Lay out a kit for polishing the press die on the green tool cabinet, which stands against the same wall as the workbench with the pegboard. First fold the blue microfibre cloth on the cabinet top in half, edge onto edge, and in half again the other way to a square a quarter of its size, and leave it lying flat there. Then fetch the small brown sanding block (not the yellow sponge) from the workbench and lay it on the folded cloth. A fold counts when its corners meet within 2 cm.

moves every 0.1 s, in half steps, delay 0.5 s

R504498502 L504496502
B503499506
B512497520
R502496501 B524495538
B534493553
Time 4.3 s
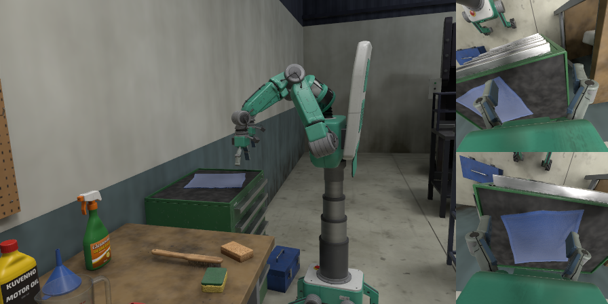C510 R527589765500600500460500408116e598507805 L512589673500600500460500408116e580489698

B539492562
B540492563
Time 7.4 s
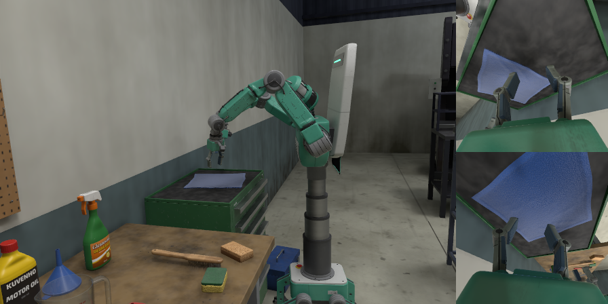C510 R480593784483596479565494424044e555520845 L475594697490596524418506444044e553496685

R437548533498488505500 L430550563505512504500
R441548524 L439552552
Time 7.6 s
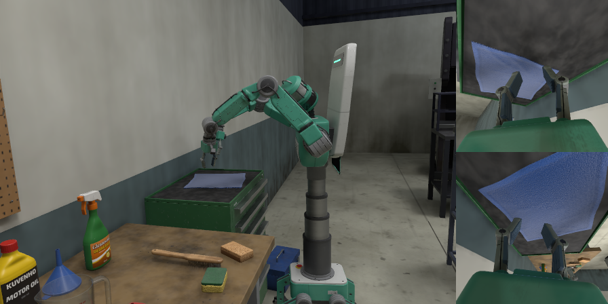C510 R473597791483595474576496435036e553527850 L467596706490595529410504457036e546501685

R453552512 L455556537
R462552501 L469556525501500503500
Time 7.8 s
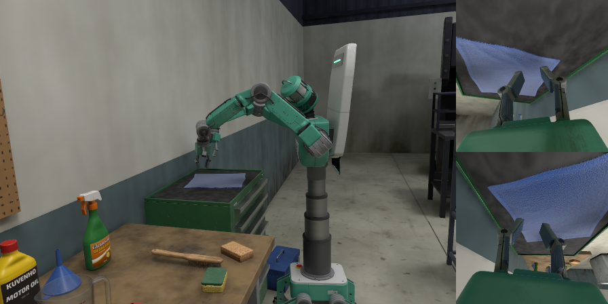C510 R467601797483594470584498445031e550534852 L458600716491594533405502468031e538509687

R474548495 L480552515
R481538494 L487542509
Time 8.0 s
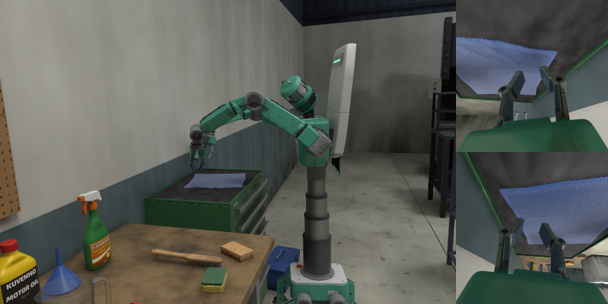C510 R459606802484593467588499452031e547541851 L450605724492593535403501476031e531518689

R492520494 L494522504
L502506501
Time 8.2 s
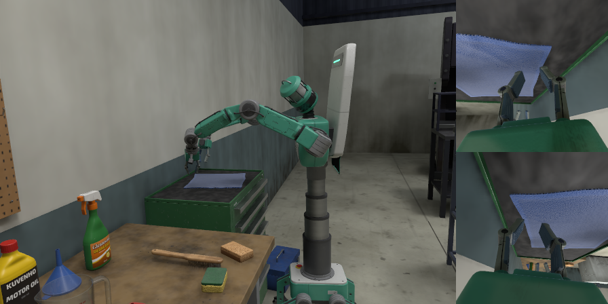C510 R453611805483593466589499454031e543548848 L443611729493593536402501478031e526529692

L505496498
hold
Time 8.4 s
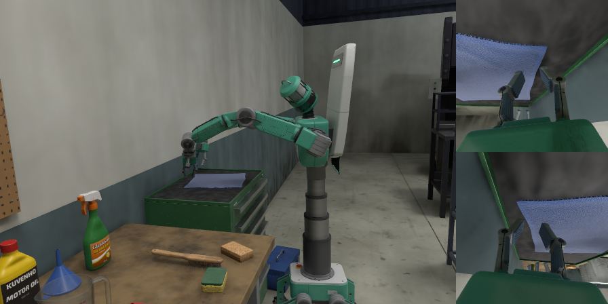C510 R448617805483593466589499454031e540553843 L439617733493593536402501478031e522536693

hold
R503498499
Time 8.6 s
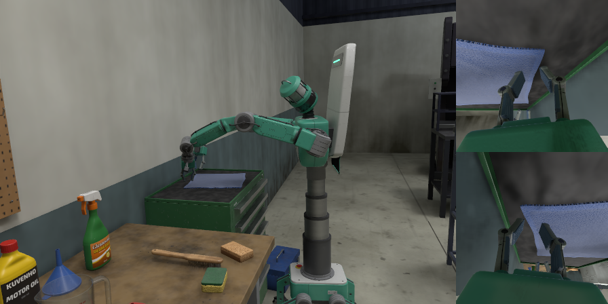C510 R445622805483593466589499454031e538557840 L437621734492593536402500478031e521542694

L503496497
L506494496
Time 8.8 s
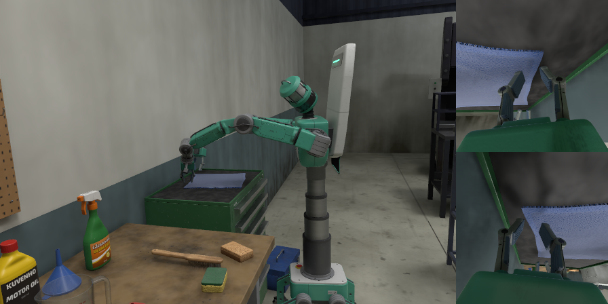C510 R445623805483593466589499454031e538558839 L437623734492593536402500478031e520543694

hold
hold
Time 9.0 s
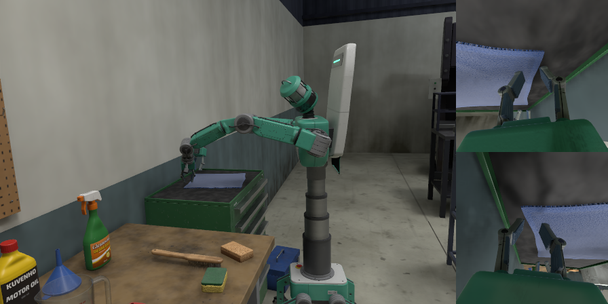C510 R445623805483593466589500454031e538558839 L437622734492593536402500478031e520543694

hold
R504498500 L503500497
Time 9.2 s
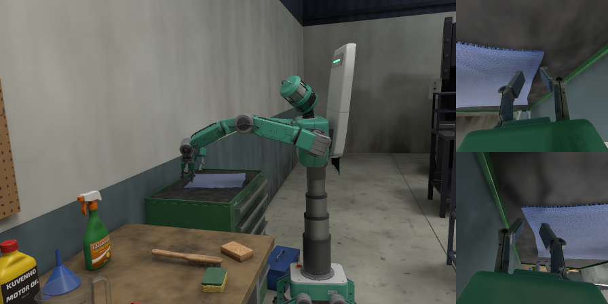C510 R445623805483593467589500454031e538558839 L437623734492593536402500478031e520543694

R505514498500498500500 L504516495
R505526498 L504536495
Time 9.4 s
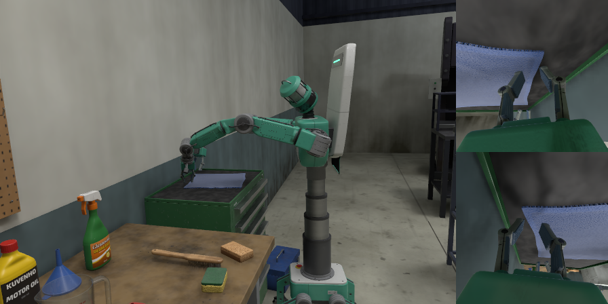C510 R445623805483593467589500454031e537558839 L437622734492593536402500478031e520543694

R505526498502498501500 L503544497
R506512501 L502538501
L504520502
